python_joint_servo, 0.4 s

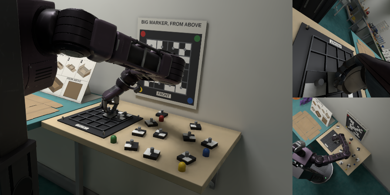R joints 64 45 -82 92 107 -65 -92, 450 -105 41, 18 9 -98, -55 83 -3, 5, tips 12 30 104, 20 47 105, 5 47 106, -9 35 50, -18 34 45. Torso joints 643. Base. Camera -483 -465 404, 94 21 -28, 23 -97 6
arm.servo_j([1.121, 0.788, -1.430, 1.598, 1.869, -1.137, -1.602])
arm.gripper.move(0.005)
arm.move_thumb(0.012, 0.030, 0.104)
arm.move_index(0.020, 0.047, 0.105)
arm.move_middle(0.005, 0.047, 0.106)
arm.move_ring(-0.009, 0.035, 0.050)
arm.move_little(-0.018, 0.034, 0.045)
torso.move(0.643)
base.move(0.000, 0.000, 0.000)

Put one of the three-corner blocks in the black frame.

arm.servo_j([1.176, 0.681, -1.493, 1.429, 1.943, -1.259, -1.586])
arm.gripper.move(0.000)
arm.move_thumb(0.013, 0.036, 0.102)
arm.move_index(0.019, 0.044, 0.104)
arm.move_middle(0.005, 0.043, 0.104)
arm.move_ring(-0.009, 0.034, 0.050)
arm.move_little(-0.018, 0.034, 0.046)
